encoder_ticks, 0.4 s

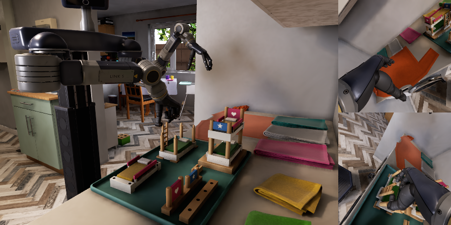R joints 32 90 -92 94 108 -56 -33, 434 4 117, 1 -1 -100, 0 100 -1, 26, tips 16 18 107, 16 74 108, 6 44 67, -10 41 59, -22 41 53. L joints 96 85 -41 101 91 -102 3, 350 454 311, 0 0 -100, -100 0 0, 96, tips 15 12 123, 21 -106 124, 4 -106 125, -13 -107 122, -28 -104 102. Torso joints 618. Base. Camera 888 -669 374, -53 81 -25, 84 54 -1
2407,3069,998,3122,3279,1415,1670,26,16,18,107,16,74,108,6,44,67,-10,41,59,-22,41,53,3137,3011,1577,3197,3088,890,2086,96,15,12,123,21,-106,124,4,-106,125,-13,-107,122,-28,-104,102,618,0,0,2048

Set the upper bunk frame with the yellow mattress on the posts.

2484,3134,1001,3193,3259,1459,1825,25,16,19,107,16,74,108,6,44,74,-10,40,63,-22,40,59,3138,3013,1576,3197,3089,891,2086,96,15,12,123,21,-106,124,4,-106,125,-13,-107,122,-28,-104,102,617,0,0,2048
